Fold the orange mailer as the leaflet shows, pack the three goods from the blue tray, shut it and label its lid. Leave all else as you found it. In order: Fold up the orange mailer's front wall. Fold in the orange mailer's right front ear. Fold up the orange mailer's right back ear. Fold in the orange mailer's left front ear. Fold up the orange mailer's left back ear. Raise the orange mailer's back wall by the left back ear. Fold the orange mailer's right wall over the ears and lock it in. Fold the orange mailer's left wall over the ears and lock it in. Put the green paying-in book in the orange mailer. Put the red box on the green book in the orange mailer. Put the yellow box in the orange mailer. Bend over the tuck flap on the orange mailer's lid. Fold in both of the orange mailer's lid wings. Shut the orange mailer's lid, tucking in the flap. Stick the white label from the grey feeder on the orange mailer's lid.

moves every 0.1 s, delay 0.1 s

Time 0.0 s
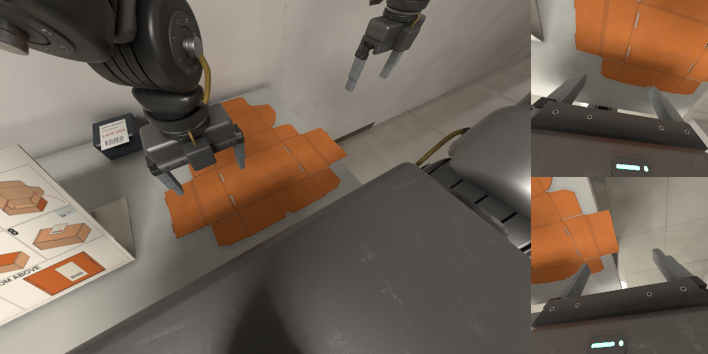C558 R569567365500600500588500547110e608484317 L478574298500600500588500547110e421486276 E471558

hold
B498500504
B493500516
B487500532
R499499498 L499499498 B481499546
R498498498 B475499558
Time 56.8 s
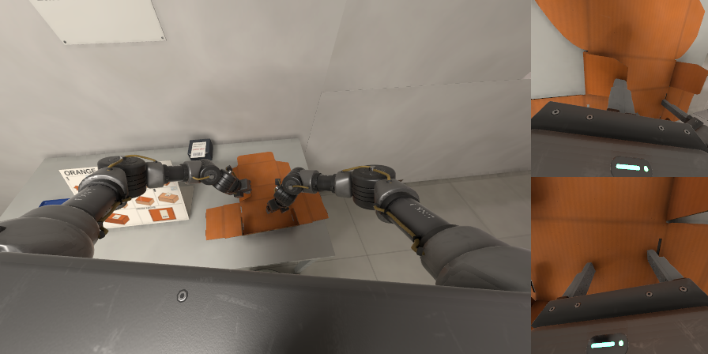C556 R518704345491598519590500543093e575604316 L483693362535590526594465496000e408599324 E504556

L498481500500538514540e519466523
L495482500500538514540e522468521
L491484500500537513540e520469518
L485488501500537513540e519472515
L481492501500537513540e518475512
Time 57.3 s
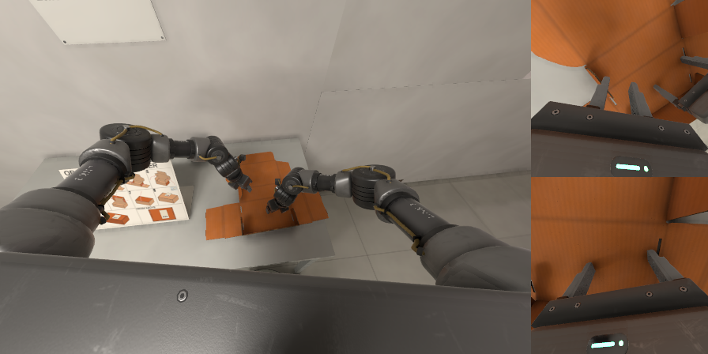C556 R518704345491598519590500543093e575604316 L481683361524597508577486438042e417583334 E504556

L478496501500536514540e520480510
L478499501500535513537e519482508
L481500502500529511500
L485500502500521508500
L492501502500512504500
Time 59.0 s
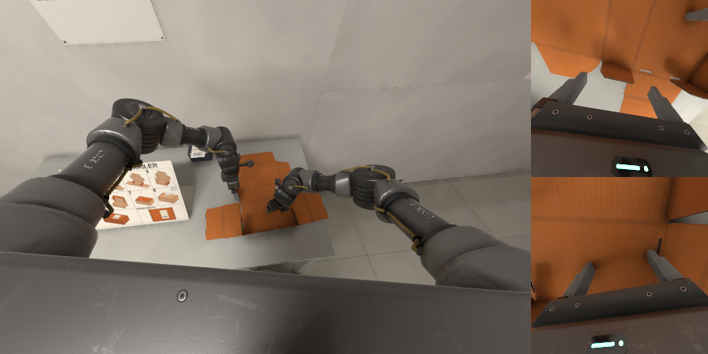C556 R518704345491598519590500543093e575604316 L469684360500600500518500402108e427573339 E504556

L502532501e509528493
L502529497e505526492
L503523493
L502511492
L502499493
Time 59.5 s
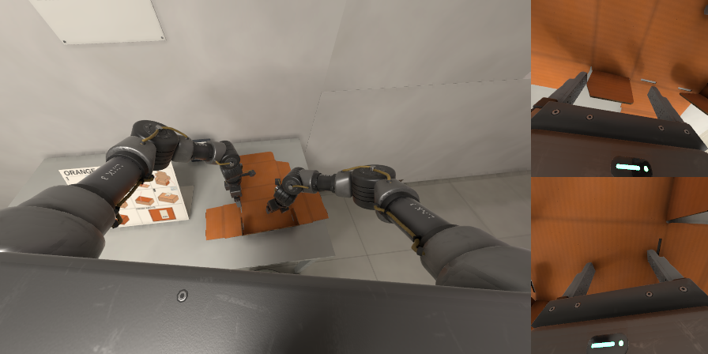C556 R518704345491598519590500543093e575604316 L470697357500600500518500402108e431585336 E504556

L502489492
L503483488499501500500
L503481484497501500500
L503481482494500499500
L504483480492500499500
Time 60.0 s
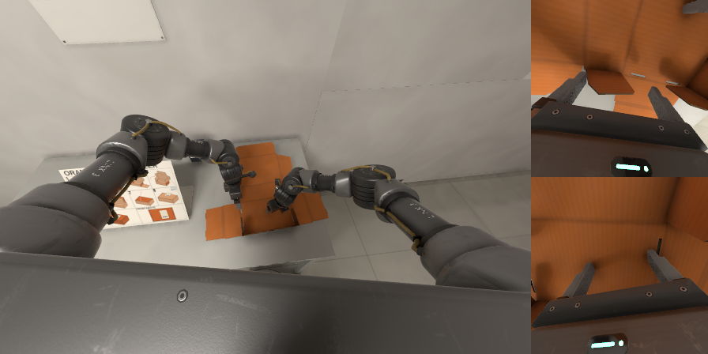C556 R518704344491598519590500543093e575604316 L471690353500600500518500402109e427582337 E504556

L504487477492500499500
L505490475494500499500
L505494473
L505499473e498500500
L504502473
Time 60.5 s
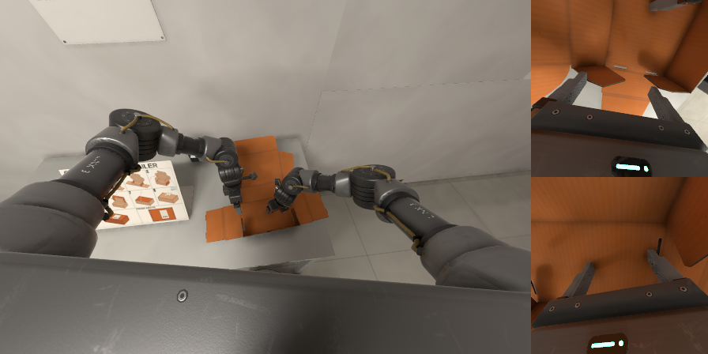C556 R518704344491598519590500543093e575604316 L473682342501600495518495402109e424578337 E504556

L504506473498501500500
L504510476499501500486
L502511484499500500500
L500511494500500500470
L499510501500500500500
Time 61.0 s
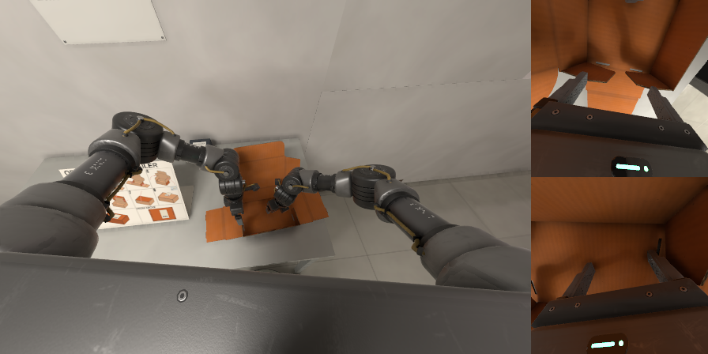C555 R518704345491598519590500543093e575604316 L475684332501600498518498402100e424580337 E504556

L499510502500500500472
L499511502500500501500
L499511502501500501500
L499511502
L499512502500500500491
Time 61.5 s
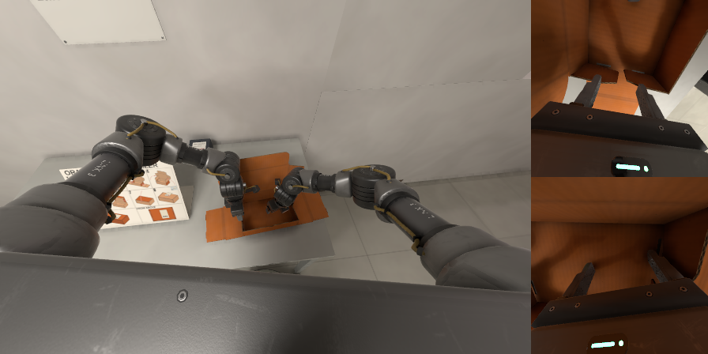C555 R518704345491598519590500543093e575604316 L475686332500600501518501402063e425581337 E504556

hold
hold
hold
R500487500499501500500e505492505
R501461501499502500500e513478512
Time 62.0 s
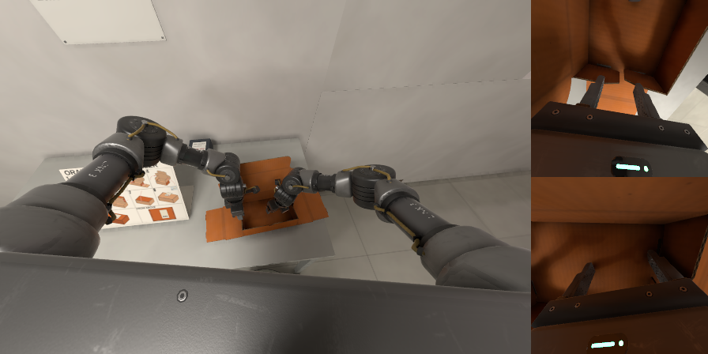C555 R518704345491598519590500543093e575604316 L475686332500600501518501402052e425582337 E504556

R508441505499504500500e522468515
R521443505499506500500e528469512
R541462508498507499500e539475505
R557484511498507499500e547484496
R566496513497507499500e552489489
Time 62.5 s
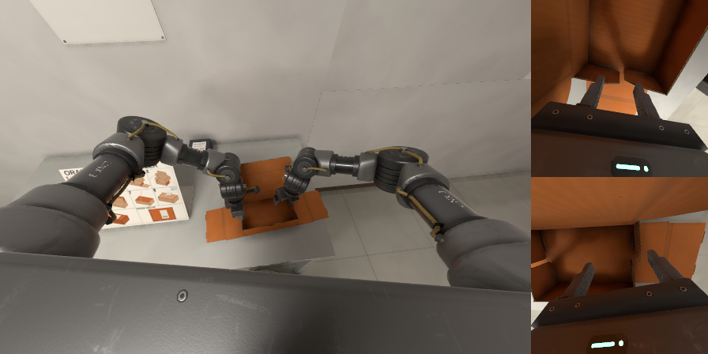C556 R530681346493598518593500536094e588592321 L475686332500600501518501402052e425582336 E504556

R568500512498507500460e551489486
R568501512498507500460
R566501512498506499460
R565504512498506499460
R561510512498506499460
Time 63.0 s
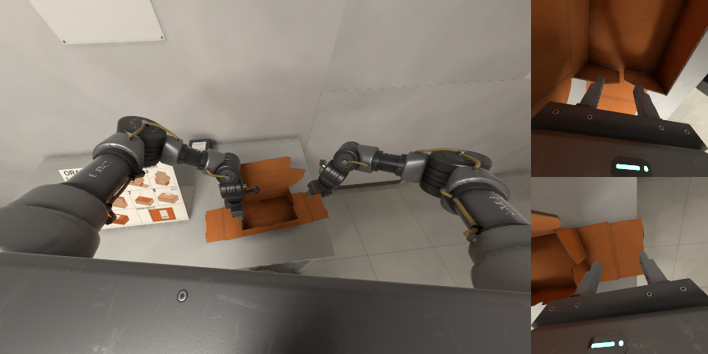C556 R563681351496599515597500524058e612587313 L475687332500600501518501402052e425582336 E504556

R547530509498506499460
R528547506499504500460e497520492
R513550503500502500472e488523496
R504539503
R498523501
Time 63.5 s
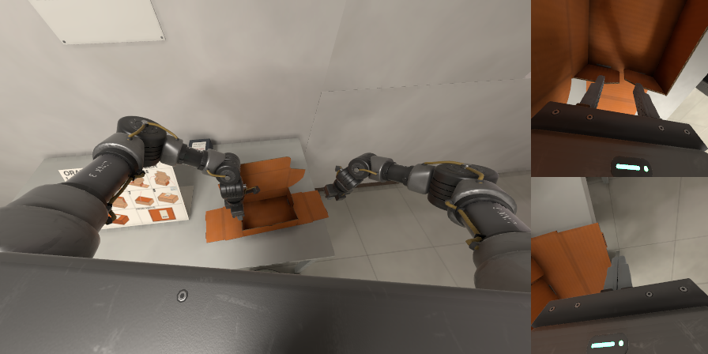C556 R581698353497599513598501517000e617592307 L475687331500600501518501402052e425582336 E504556

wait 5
R499501502
hold
hold
hold
R497507503500498500500
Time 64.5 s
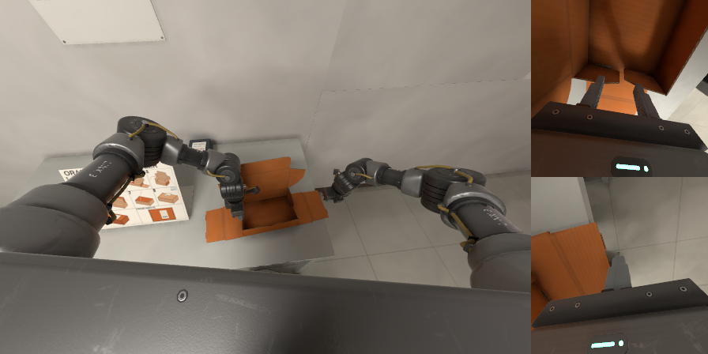C556 R581702353497599514598500517000e615595307 L475687332500600501518501402052e425582336 E504556

R494512504500497500500
R492512503
R492508502
R492504500
R492502500
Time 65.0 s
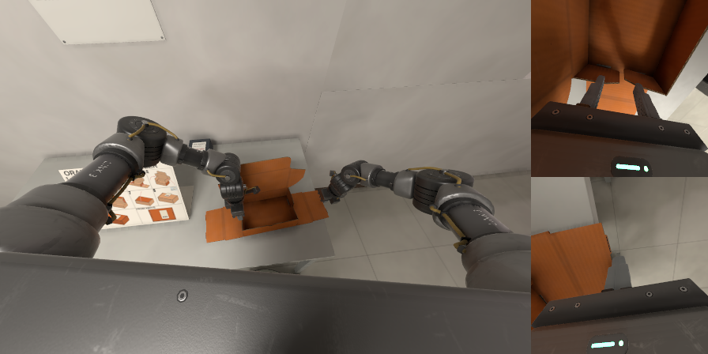C556 R578705354497599514598501520000e611598307 L475687331500600501518501402052e425582336 E504556

R494501500
hold
R495497500
R494493500499499503500
R493488501498499507500
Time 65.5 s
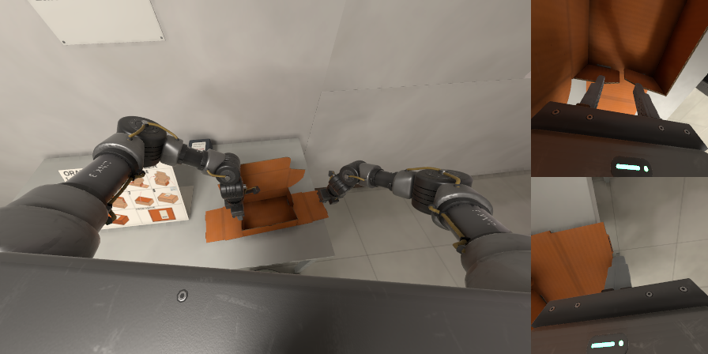C556 R577705353498599514598500520000e610598307 L475687331500600501518501402052e425582336 E504556

R492484501497500511500
R489482500497500513500
R487482500497499513500
R485483499497499513500
R483484499497500513500
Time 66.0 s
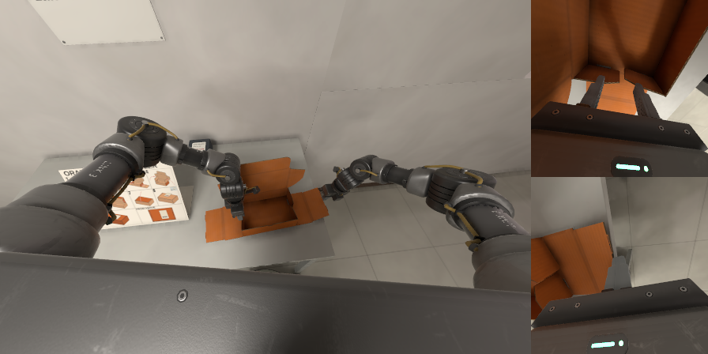C556 R574696353480598510596517520000e617594305 L475687332500600501518501402052e425582336 E504556

R481486498498500509500
R484490498499499505500
R498495501499499505500
R516502504498500507500
R521515503498500508500e504504495
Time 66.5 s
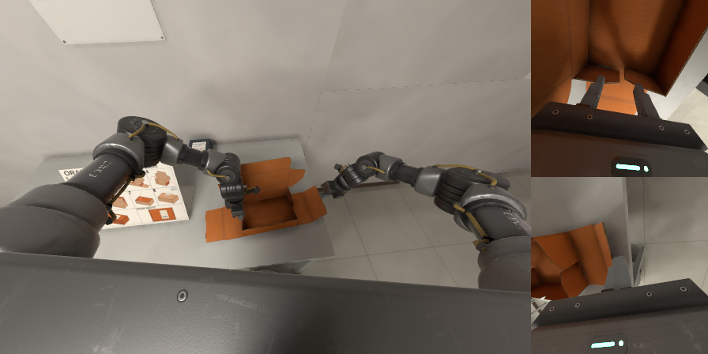C556 R572691352468594508593530519000e621592304 L475687332500600501518501402052e425582336 E504556

R517526501498500507500
R514532499499500507500
R510529499499500507500
R496511497
R480491496
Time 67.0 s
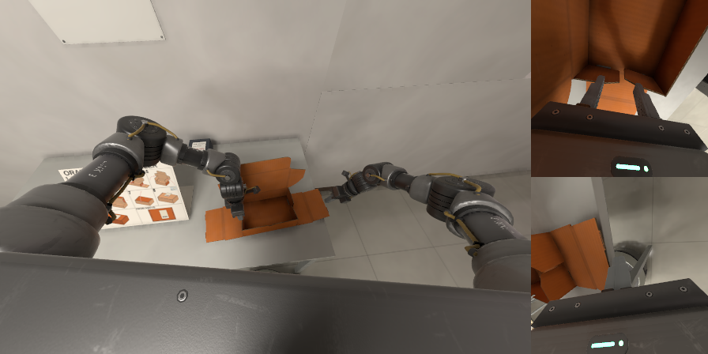C556 R579703352456590505589542519000e619598302 L475686332500600501518501402052e425582336 E504556

R473478495
R469474494
R463476494499499502500 L497509500
R464480494499500502520
R471484496499500504500e499496503
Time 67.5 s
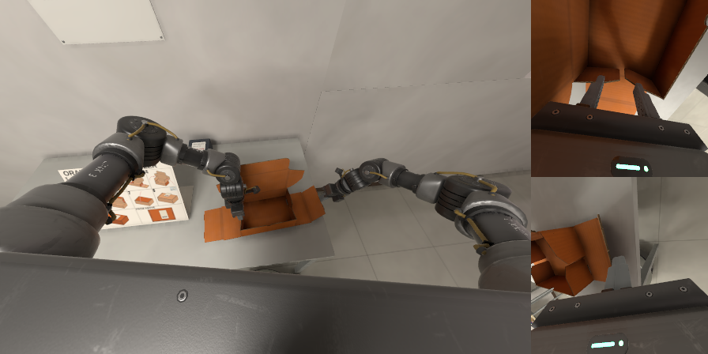C556 R565692349455589506588543518000e622596300 L475686332500600501518501402052e425582336 E504556

R481488497498500504540
R487490498498499505526
R488492498499499505533
R488494499499500506500
R486496498498500506530
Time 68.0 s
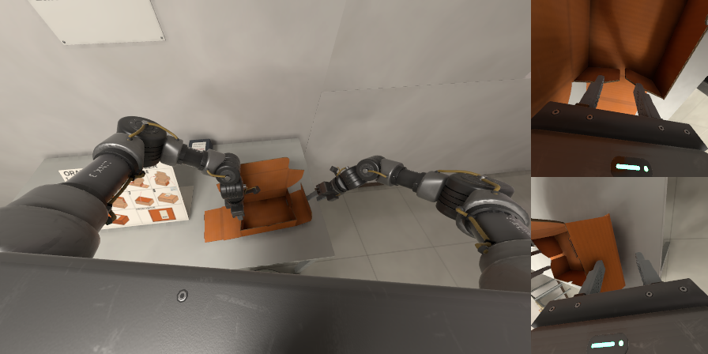C556 R557686347449586504585550518062e623595301 L475687332500600502517502402053e425582335 E504556

R483498498498500507500
R480501497498500508513
R471503495498500509500
R462504493498500510491
R458504492498500510500
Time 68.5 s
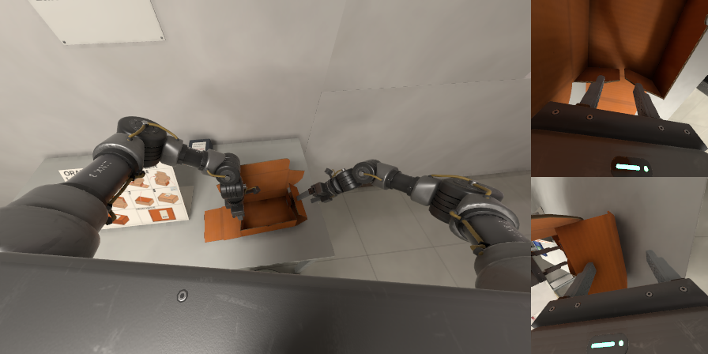C556 R546686345437578501577562516090e620598300 L475687332500600501517501402052e425582336 E504556

R461504492498500509485
R471502494499500506500
R482501497
R492501500
R496501501499499500500
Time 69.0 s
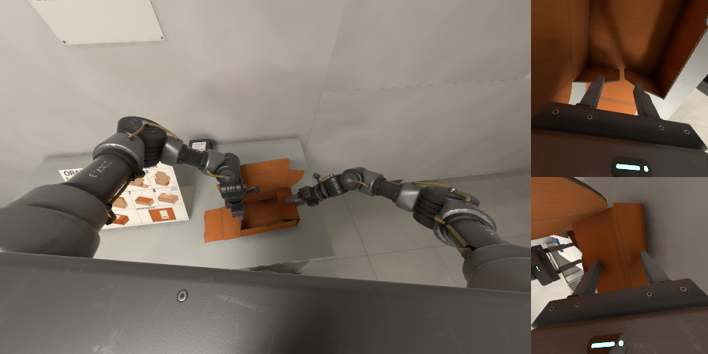C556 R532686342428570500569571514069e615605299 L475687332500600501517501402052e425582336 E504556

hold
R499501501500500500482
Re502498501
hold
hold
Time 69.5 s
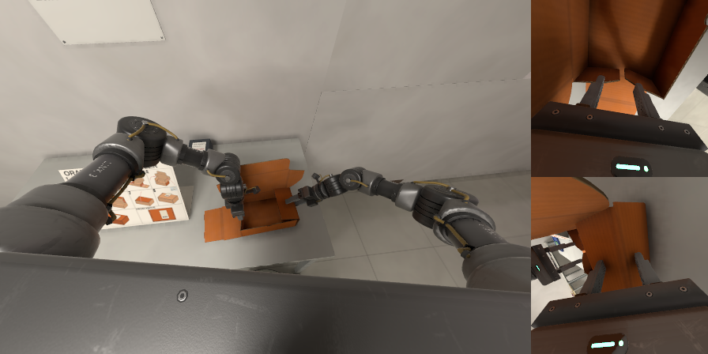C556 R531686342428570500569571514052e614605300 L475687332500600501517501402052e425582336 E504556

hold
hold
R495505501502501493500
R492509500504503487500
R491513500507504484500
R494517501510505482496
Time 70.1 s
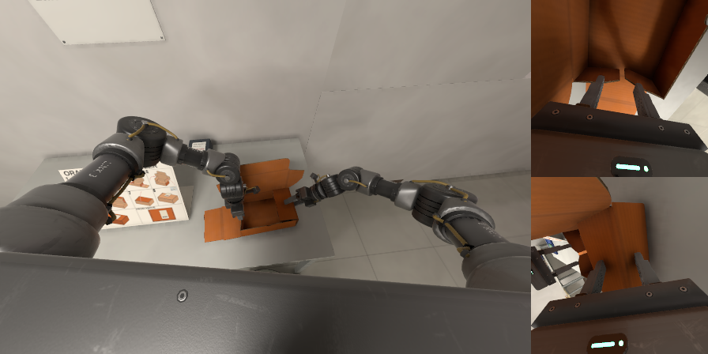C556 R530687342434575503575565515052e613605301 L475687332500600501517501402052e425582336 E504556

R497518502511504481500
R497518502510503480493
R497517502509503480500
R497516502510502480494
R498516503510502480500e473506510
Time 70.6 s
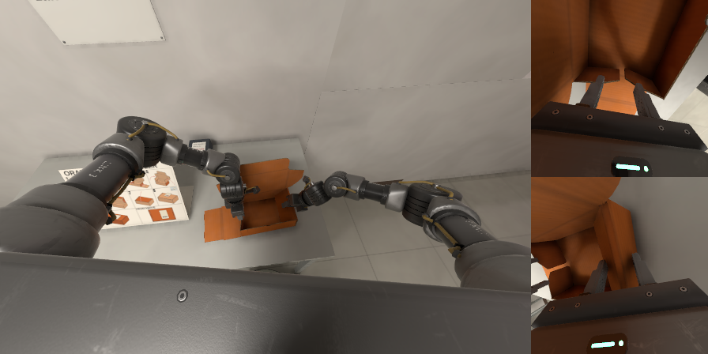C556 R529694342463590521592534518044e607607303 L475687332500600501517501402053e425582336 E504556

R498517503510501481497e470507509
R498516503508500485500e474508505
R499513502506500490490e481507502
R500508502503500494492
R498505501501500499490
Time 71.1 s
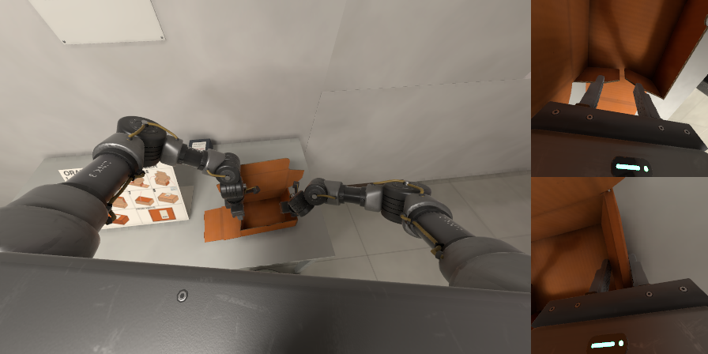C556 R530700343492593536598501519029e595610306 L475687332500600501517501402053e425582336 E504556

R500503501500500501490
R504502502499500500490
R503501502499500500490
R505500503500500500490
R505500503500500500480
